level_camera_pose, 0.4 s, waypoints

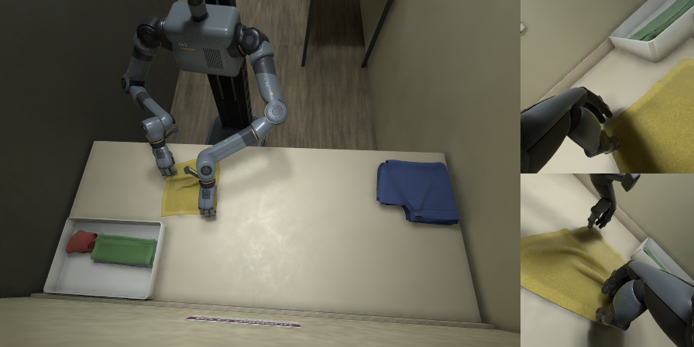R -452 1153 522, 0 100 3, 19 3 -98, 28, tips 17 24 123, 25 68 124, 6 69 124, -15 69 121. L -271 1153 331, 1 100 -1, 8 1 100, 36, tips 17 -20 124, 26 -73 125, 6 -73 125, -15 -74 121. Base. Camera 1196, -3 92 39, 100 4 0
R387788380500600503519503402028t500500500i500500500m500500500r500500500 L432788333501600499508501600036t500500500i500500500m500500500r500500500 B500500500

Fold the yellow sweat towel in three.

R386790381500600503522503402018t500504500i500497500m500497500r501495500 L432790333500600499507501600036i500499500r500499500
